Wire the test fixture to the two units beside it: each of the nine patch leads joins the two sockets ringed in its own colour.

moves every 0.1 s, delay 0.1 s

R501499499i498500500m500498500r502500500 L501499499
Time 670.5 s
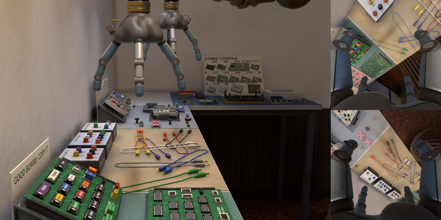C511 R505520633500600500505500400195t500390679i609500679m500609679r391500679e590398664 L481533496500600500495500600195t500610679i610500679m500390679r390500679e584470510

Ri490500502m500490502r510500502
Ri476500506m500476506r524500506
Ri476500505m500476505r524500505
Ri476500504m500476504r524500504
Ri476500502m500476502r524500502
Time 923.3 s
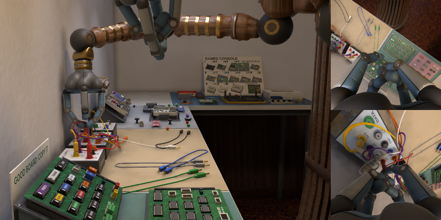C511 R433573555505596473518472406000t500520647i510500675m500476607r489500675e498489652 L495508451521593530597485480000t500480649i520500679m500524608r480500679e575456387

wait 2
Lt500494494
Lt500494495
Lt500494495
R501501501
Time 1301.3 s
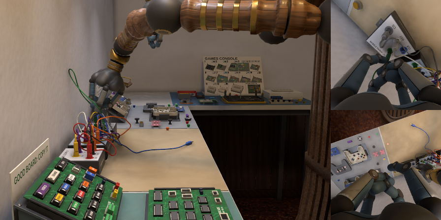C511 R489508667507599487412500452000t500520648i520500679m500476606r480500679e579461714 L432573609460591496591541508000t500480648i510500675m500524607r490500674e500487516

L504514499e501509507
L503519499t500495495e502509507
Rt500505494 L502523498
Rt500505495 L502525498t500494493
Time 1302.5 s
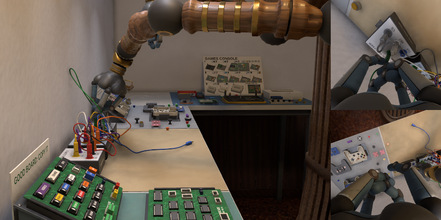C511 R488509667507599487412500452000t500521647i520500679m500476605r480500679e578462713 L433575609457590496590543509000t500480648i510497674m500525606r489496673e500488516

hold
Rt500505495 Lt500494492
Rt500505495 L502504499
Rt500505496
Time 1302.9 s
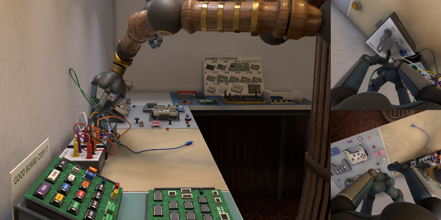C511 R489508667507599487412500452000t500520649i520500679m500475605r480500679e579461714 L433575609457590496590544509000t500480649i510497674m500524607r489496673e500487516

L502503499
Rt500506492 L502502499
Rt500506491 L502501499
L502500499
Lt500498500i491501494r510502494
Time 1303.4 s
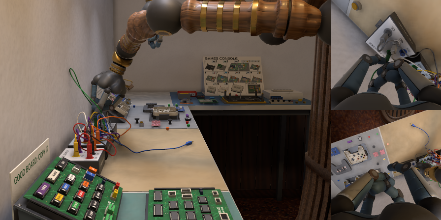C511 R489508667507599487412500452000t500521647i520500679m500476606r480500679e579461714 L433575609457590496590543508000t500480649i510498674m500525606r490497674e499487516

Rt500505494 Lt500494495i510499501r490499501
Rt500505495
Lt500493491i510498500r490498500
Rt500505495 L502499499t500494491i511500502r489500502
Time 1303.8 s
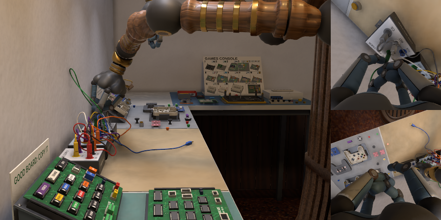C511 R489508667507599487412500452000t500520648i520500679m500475605r480500679e579461714 L433575609457590497590543509000t500480650i517497674m500524607r483497674e499487516

Rt500505495 Li504502503r496502503
Li499503503r501503503
Rt500506492 Lr505503502
Lt500494495i497501502r503502502
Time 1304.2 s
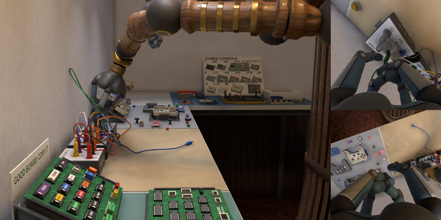C511 R489508667507599487412500452000t500520649i520500679m500476606r480500679e579461714 L433575609457590497590543509000t500480648i522499678m500524607r478499677e499487515

hold
Li499501501
Lt500494495
Rt500505494
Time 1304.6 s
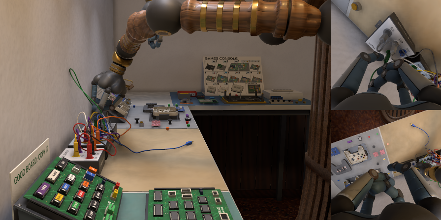C511 R489508667507599487412500452000t500521648i520500679m500475605r480500679e579461714 L433575609457590497590543509000t500480650i520500679m500524607r480500679e499487515

Rt500505495 L501499499t500494492
Rt500505495 L503493499t500494491e501496505
Rt500505496 L507483499e501489502
L513471499e501483497
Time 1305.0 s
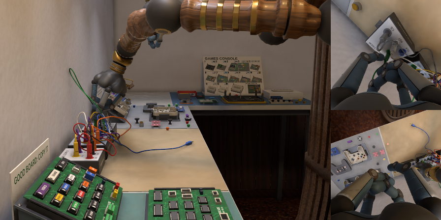C511 R489508667507599487412500452000t500520649i520500679m500476606r480500679e579461714 L434572609457590497590543509000t500479648i520500679m500524607r480500679e499484515

Rt500506492 L519464498e501480494
L527463495500497497500t500494494e501481494
L535468491501494493500t500494495e501482491
L539476489502491489500t500495495
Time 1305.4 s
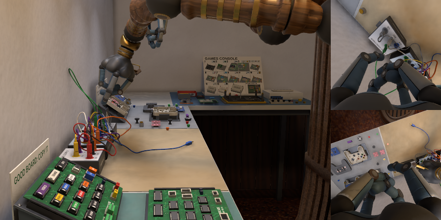C511 R489508667507599487412500452000t500521647i520500679m500476606r480500679e579461714 L446557607461592496591539513000t500480650i520500679m500525606r480500679e500474510

L539482486502489487500
Rt500505494 L538488486502488486500
Rt500505495 L536492485503487485500t500494492e498501489
Rt500505495 L535496486504488485500t500494491
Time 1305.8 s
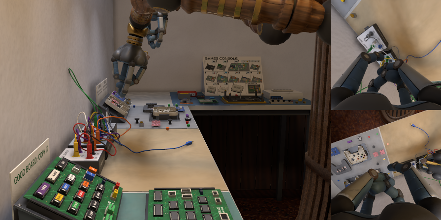C511 R489508667507599487412500452000t500520648i520500679m500475605r480500679e579461714 L463552601481598495593520530000t500480649i520500679m500524607r480500679e499472503

Rt500505495 L534499486505488485500
L534504485505488485500t500494493
Rt500506492 L533508485506489485500e496517476
L533512486507489485500t500494494
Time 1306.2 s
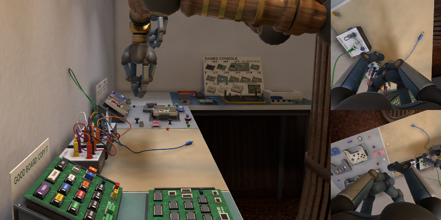C511 R489508667507599487412500452000t500520649i520500679m500476606r480500679e579461714 L478553596502600502589498546000t500480648i520500679m500524607r480500679e497477492

Rt500506492 L532516486508489486500t500494495
L532520486509490486500
Rt500505494 L531523486509490486500t500494495e501536464
L531526486510490486500t500494494e503538465
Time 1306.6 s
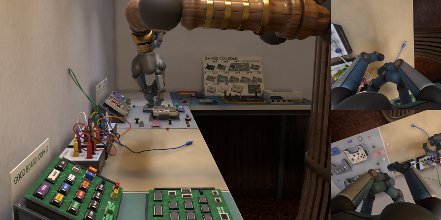C511 R489508667507599487412500452000t500521647i520500679m500475605r480500679e579461714 L492561590520597516577474558000t500480650i520500679m500524607r480500679e497489476

Rt500505495e496500499 L530528486511491486500t500494491e507543462
Rt500505495 L529530487511491487500
Rt500505496 L528531488512490488500
L527535488512490488500
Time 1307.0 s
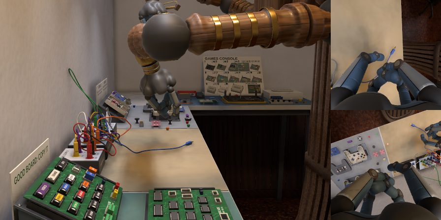C511 R489508667507599487412500452000t500520649i520500679m500476606r480500679e579461714 L505574586534587535562451562000t500480648i520500679m500524607r480500679e501509458

Rt500506492 L524534489511491489500e522551466
L519531491510493491500t500494494e522544473
L514526494508494494500t500494495e520536480
L509517496505496496500
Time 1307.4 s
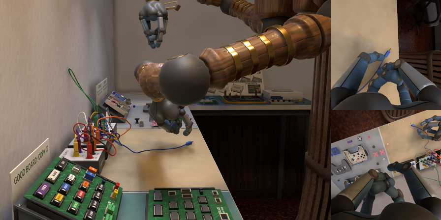C511 R489508667507599487412500452000t500521647i520500679m500476606r480500679e579461714 L513588583540576552546434560000t500480649i520500679m500525606r480500679e511528445

L504508498t500494494
Rt500505494
Rt500505495 L501500499500500500500t500494491
Rt500505495
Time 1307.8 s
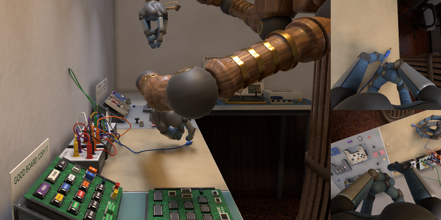C511 R489508667507599487412500452000t500520648i520500679m500475605r480500679e579461714 L514590582541574553544433559000t500480649i520500679m500524607r480500679e512531444

Rt500505495
hold
Rt500506492 L505501505502500499500
L511503512505500497500t500494494
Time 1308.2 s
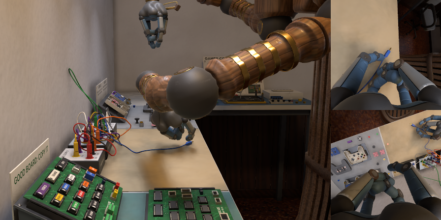C511 R489508667507599487412500452000t500520649i520500679m500476606r480500679e579461714 L515590583542573554544432558000t500480648i520500679m500524607r480500679e513532444

Rt500506492 L513507513506500496500t500494495
L511510511505500497500t500494495
Rt500505494 L507510507
L504508502
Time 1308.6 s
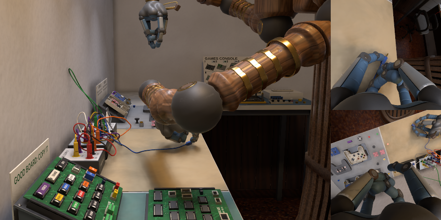C511 R489508667507599487412500452000t500521647i520500679m500475605r480500679e579461714 L519594589545567559541426553000t500480650i520500679m500524607r480500679e515540447

Rt500505495 L501505499t500494491
Rt500505495 L500503499
Rt500505496 L501501499
L501500499
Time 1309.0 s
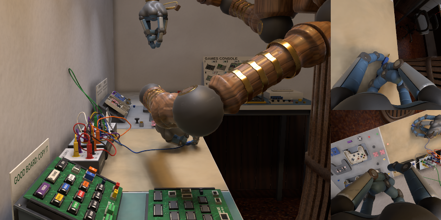C511 R489508667507599487412500452000t500520649i520500679m500476606r480500679e579461714 L519596589545567559541426553000t500480648i520500679m500524607r480500679e516541447

Rt500506492
Lt500494494
Lt500494495
hold
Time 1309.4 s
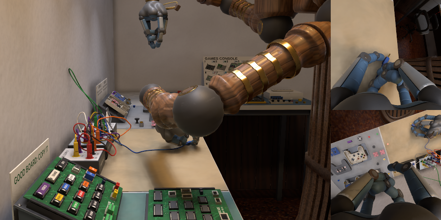C511 R489508667507599487412500452000t500521647i520500679m500476606r480500679e579461714 L519596589545567559541426553000t500480649i520500679m500525606r480500679e516541447

Lt500494495
Rt500505494 Lt500494494i495500500r503500500
Rt500505495 Lt500494491i480500488r520500488
Rt500505495 Li480500488
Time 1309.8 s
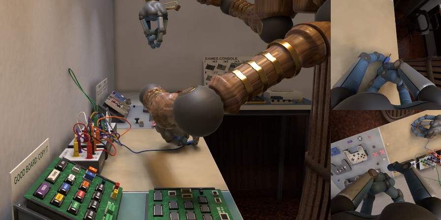C511 R489508667507599487412500452000t500520648i520500679m500475605r480500679e579461714 L519596589545567559541426553000t500480650i514500678m500524607r484500678e516541447

Rt500505495 Li480500487r520500487
Li481500487r519500487
Rt500506492
Lt500494494
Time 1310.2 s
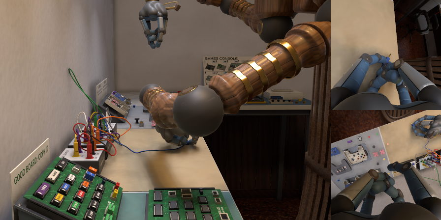C511 R489508667507599487412500452000t500520649i520500679m500476606r480500679e579461714 L519596589545567559541426553000t500480648i512500676m500524607r487500675e516541447

Rt500506492 Lt500494495
hold
Rt500505494 Lt500494495
hold
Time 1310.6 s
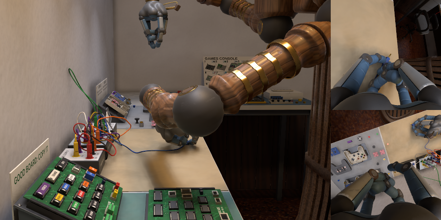C511 R489508667507599487412500452000t500521647i520500679m500475605r480500679e579461714 L519596589545567559541426553000t500480650i512500675m500524607r487500675e516541447

Rt500505495
Rt500505495
Rt500505496
L500492498499501501500
Rt500506492 L498483498496501503500e487478504
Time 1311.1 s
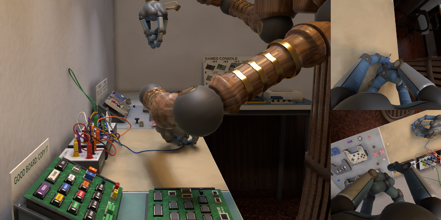C511 R489508667507599487412500452000t500520649i520500679m500476606r480500679e579461714 L519596589545567559541426554000t500480651i512500675m500524607r487500675e515540447

L494473498492502506500e478461510
L491465498489504509500e474451517
L489463499488507510500e474447524
L488465500488508511500e476446531
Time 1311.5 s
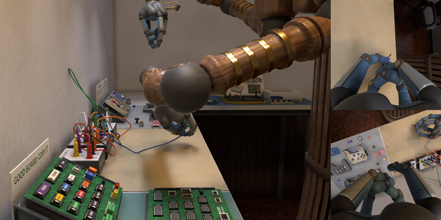C511 R489508667507599487412500452000t500521647i520500679m500476606r480500679e579461714 L515583587539579547551439560000t500480651i512500675m500524607r487500675e505520453

Rt500505494 L486469502488509511500
Rt500505495 L486472503488510511500
Rt500505495 L485475503489510512500
Rt500505495 L485478503490510512500
